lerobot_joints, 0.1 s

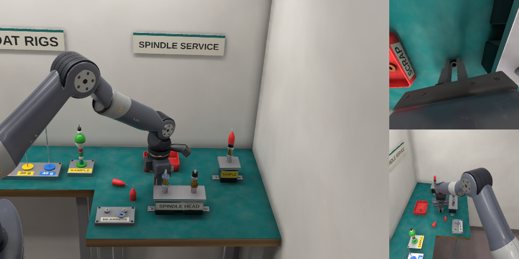R joints -18 60 65 0 56 20, 591 175 14, -1 0 -100, -4 -100 0, 15. Torso joints 490. Base. Camera 186 -1042 921, 34 81 -48, 93 -36 6
{"j1.pos": -18.0, "j2.pos": 59.9, "j3.pos": 64.6, "j4.pos": 0.4, "j5.pos": 55.9, "j6.pos": 20.3, "grip.pos": 14, "t1.pos": 489.6, "forward.pos": 0.0, "left.pos": 0.0, "turn_left.pos": 0.0}

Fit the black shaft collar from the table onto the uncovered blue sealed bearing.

{"j1.pos": -18.1, "j2.pos": 59.5, "j3.pos": 64.6, "j4.pos": 0.4, "j5.pos": 56.3, "j6.pos": 20.4, "grip.pos": 0, "t1.pos": 489.6, "forward.pos": -0.1, "left.pos": 0.0, "turn_left.pos": 0.0}
